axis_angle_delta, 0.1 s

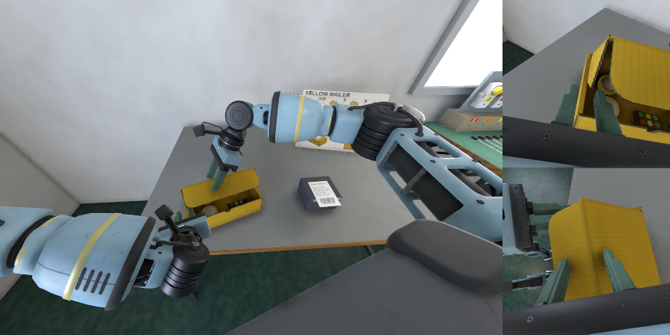R 539 -55 190, -8 51 -86, 100 4 -7, 48. L 503 46 120, 89 3 -46, 4 -100 0, 24. Base. Head -22 42. Camera 175 -31 554, 69 -28 -67, -38 -93 0

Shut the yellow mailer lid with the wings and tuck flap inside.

right position: 0.0 0.0 0.0; rotation: -0.78 0.62 -0.02 0.2; gripper: 4.8
left position: -0.3 2.5 0.4; rotation: -0.12 0.99 0.00 10.3; gripper: 1.7
base: 0.0 0.0 0.0
